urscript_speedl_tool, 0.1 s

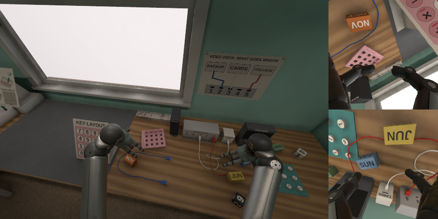R 417 672 317, 20 96 19, -98 21 -4, 88, tips 0 -53 145, 23 103 129, 0 52 146, -23 103 129. L -205 595 387, -7 87 48, -73 -37 57, 29, tips 0 24 129, 23 -101 131, 0 -22 131, -23 -103 129. Base. Head 0 44. Camera 1554, 0 70 72, 100 0 0

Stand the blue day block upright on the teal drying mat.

speedl(in_tool([-0.060, -0.155, 0.123, -0.53, 0.57, -0.46]), a=5) # right
rq_move(77) # right
set_thumb([0.000, 0.000, 0.000]) # right
set_index([0.000, 0.000, 0.000]) # right
set_middle([0.000, 0.000, 0.000]) # right
set_ring([0.000, 0.000, 0.000]) # right
speedl(in_tool([0.000, 0.000, 0.000, 0.00, 0.00, 0.00]), a=5) # left
rq_move(196) # left
set_thumb([0.000, 0.000, 0.000]) # left
set_index([0.000, 0.000, 0.000]) # left
set_middle([0.000, 0.000, 0.000]) # left
set_ring([0.000, 0.000, 0.000]) # left
set_base([0.000, 0.000, 0.00])
set_head([0.00, 0.00])
